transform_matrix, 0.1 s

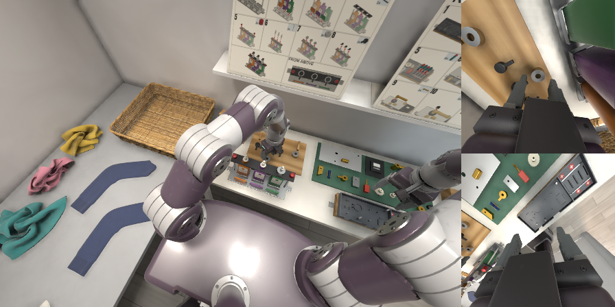R 376 -394 215, 0 1 -100, -53 -85 -1, 74. L 482 19 60, 0 1 -100, -81 58 0, 45. Base. Camera 6 23 820, 47 19 -86, 36 -93 0
right matrix: 0.845 -0.534 0.003 0.376 -0.534 -0.845 0.007 -0.394 -0.001 -0.008 -1.000 0.215; gripper: 0.074
left matrix: -0.581 -0.814 0.004 0.482 -0.814 0.581 0.005 0.019 -0.007 0.000 -1.000 0.060; gripper: 0.045
base: 0.000 0.000 0.000

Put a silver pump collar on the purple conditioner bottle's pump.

left matrix: -0.581 -0.814 0.005 0.481 -0.814 0.581 0.005 0.019 -0.007 -0.001 -1.000 0.054
